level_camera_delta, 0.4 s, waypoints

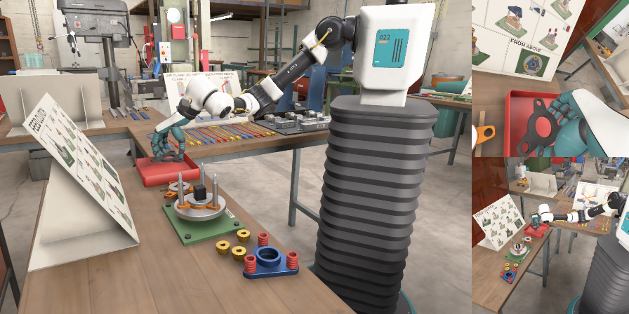R -201 302 894, 1 100 0, -98 1 18, 51, tips 15 14 125, 22 82 125, 4 77 125, -12 73 121, -27 75 110. Base. Camera 373, 0 33 95, 100 -1 0

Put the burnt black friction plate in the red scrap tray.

R488511527500500500485t502522496i499485498m500494499r500500500l500500500 B500500500
